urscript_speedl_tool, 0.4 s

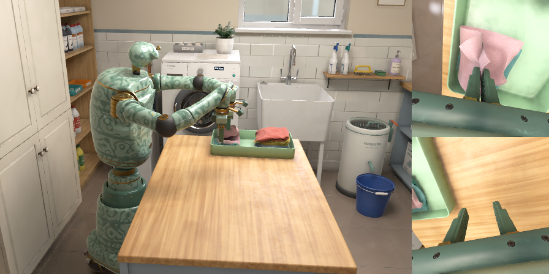R 80 624 1633, 1 99 14, -7 14 -99, 44. L 129 684 1923, 1 99 11, -8 11 -99, 5. Base. Camera 778, 0 36 93, 100 -1 0

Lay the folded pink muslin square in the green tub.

speedl(in_tool([0.000, 0.000, 0.000, 0.00, 0.00, 0.00]), a=5) # right
rq_move(153) # right
speedl(in_tool([0.002, 0.063, 0.038, 0.32, 0.00, 0.00]), a=5) # left
rq_move(248) # left
set_base([0.000, 0.000, 0.000])
